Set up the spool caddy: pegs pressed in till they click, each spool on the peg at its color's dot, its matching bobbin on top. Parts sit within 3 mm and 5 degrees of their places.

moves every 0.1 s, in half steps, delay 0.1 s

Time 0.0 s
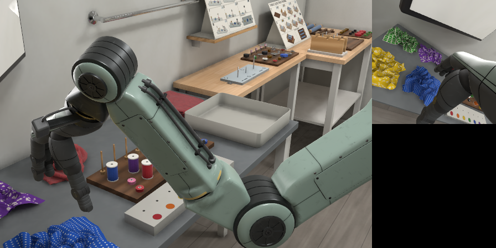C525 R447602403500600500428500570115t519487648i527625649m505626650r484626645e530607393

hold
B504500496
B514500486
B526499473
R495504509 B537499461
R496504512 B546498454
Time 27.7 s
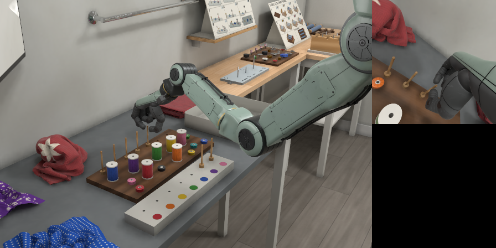C525 R468659579496600503418494557006t522538628i524574631m508553589r486548580e549622497

Ri501495500
Rt500502500i500495500
Rt500502500i500495500
Rt500503501i500495500
Rt500504501
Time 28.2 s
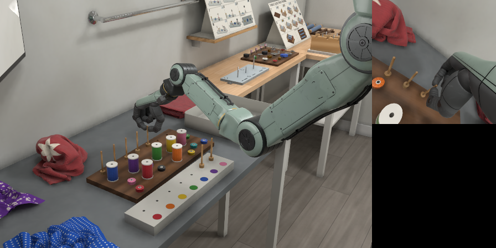C525 R468659579496600503418494557000t522543628i525566631m508553590r486548580e549622497

Rt500500499i500499499
Rt501502497i501496497m500500498r500500498
Rt501505496i502493495m500500496r500500496
Rt501507497
Ri501494497m500500496r500500496
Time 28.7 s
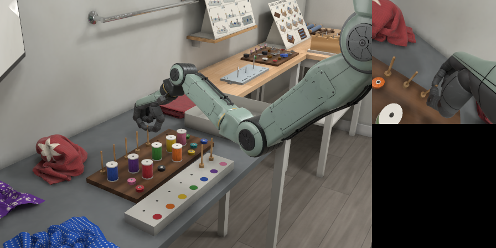C525 R468659579496600503418494557000t523544627i526564630m508553586r486548576e549622497

Rm500500496r500500497
Rm500500496r500500497
Rm500500496r500501497
hold
R500498500m500500497r500501497
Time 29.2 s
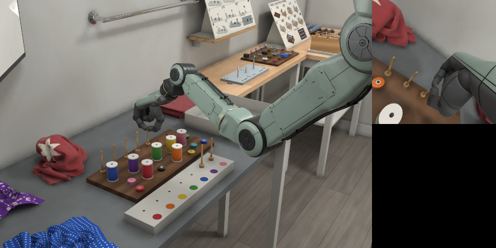C525 R468659579496600503418494557000t522545628i525564630m508553580r486549572e549622497

R501484498m500500497r500501497
R502466494
R510444487m500501498r500501498
R518432475502498501500
R533436455
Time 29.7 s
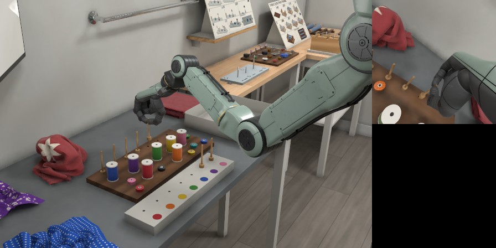C525 R470647576495600505418493557000t522545628i525564630m508554576r486551568e549623496

R547450435
R555470421
R560492414498500499500
R563504411
R563506411498500499500
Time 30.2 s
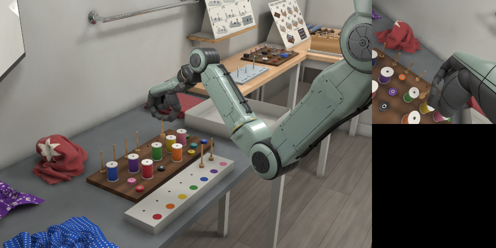C525 R483640557494600506418492557000t522545628i525564630m508554576r486551568e556632486

R563508411
R563512411
R562520413498500499500
R558530418
R541536441
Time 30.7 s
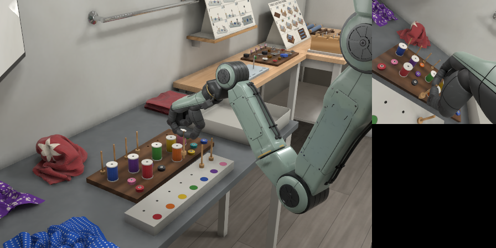C525 R502645531493600506419491557000t522545628i525564630m508554576r486551568e574645462

R522538466499498497500
R510528487
hold
hold
hold
